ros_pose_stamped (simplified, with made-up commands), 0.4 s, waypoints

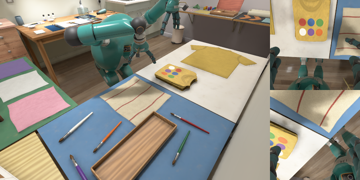R 435 -202 163, -15 30 -94, -83 -55 -4, 126, tips 0 -75 146, 12 74 147, -12 74 147. L 489 -25 318, 0 0 -100, 0 -100 0, 126, tips 0 75 145, 12 -74 147, -12 -74 147. Base. Camera 943 -801 576, -53 57 -63, 73 68 -1
right_pose: {position: {x: 0.4348, y: -0.2016, z: 0.1630}, orientation: {x: -0.870, y: 0.462, z: 0.141, w: 0.099}}
right_gripper: {position: 0.1261}
right_thumb: {thumb_x: 0.0000, thumb_y: -0.0749, thumb_z: 0.1456}
right_index: {index_x: 0.0115, index_y: 0.0737, index_z: 0.1467}
right_middle: {middle_x: -0.0115, middle_y: 0.0737, middle_z: 0.1467}
left_pose: {position: {x: 0.4894, y: -0.0246, z: 0.3175}, orientation: {x: -1.000, y: 0.000, z: 0.000, w: 0.000}}
left_gripper: {position: 0.1261}
left_thumb: {thumb_x: 0.0000, thumb_y: 0.0751, thumb_z: 0.1454}
left_index: {index_x: 0.0115, index_y: -0.0740, index_z: 0.1466}
left_middle: {middle_x: -0.0115, middle_y: -0.0740, middle_z: 0.1466}
base: {forward: 0.0000, left: 0.0000, turn_left: 0.000}

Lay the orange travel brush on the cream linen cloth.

right_pose: {position: {x: 0.4719, y: -0.2395, z: 0.1684}, orientation: {x: -0.886, y: 0.464, z: -0.001, w: 0.005}}
right_index: {index_x: 0.0115, index_y: 0.0736, index_z: 0.1468}
right_middle: {middle_x: -0.0115, middle_y: 0.0736, middle_z: 0.1468}
left_pose: {position: {x: 0.4893, y: -0.0244, z: 0.3177}, orientation: {x: -1.000, y: 0.000, z: 0.000, w: 0.000}}
base: {forward: 0.0010, left: -0.0014, turn_left: 0.000}
